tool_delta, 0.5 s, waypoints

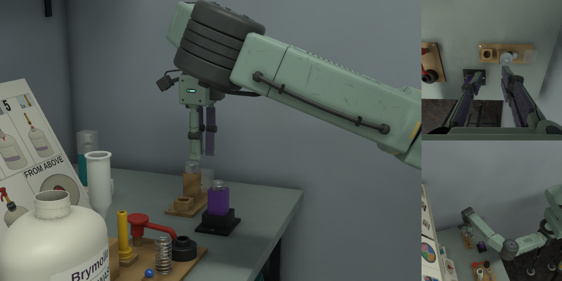R -21 295 1091, 1 100 0, 33 0 94, 38. Base. Camera 425, 0 25 97, 100 0 0

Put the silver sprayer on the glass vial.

R528531500500501466503 B500500500
